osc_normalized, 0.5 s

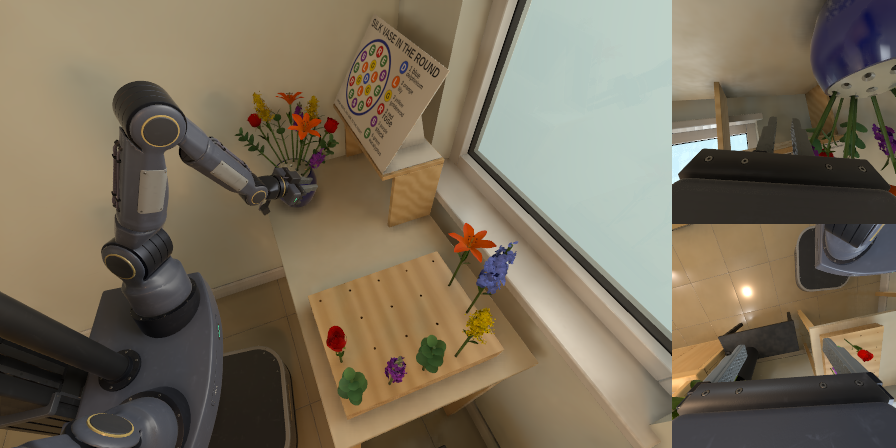R 282 -376 409, 0 0 -100, 0 100 0, 110. L 487 432 123, 72 46 -52, -39 89 24, 21. Base. Camera 458 -298 806, 8 63 -77, 98 -20 -6

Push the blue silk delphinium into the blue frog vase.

[0.001, -0.002, -0.001, 0.000, 0.000, 0.000, -1.00, 0.402, -0.609, -0.088, -0.100, -0.009, -0.234, 0.63, 0.000, 0.000, 0.000]
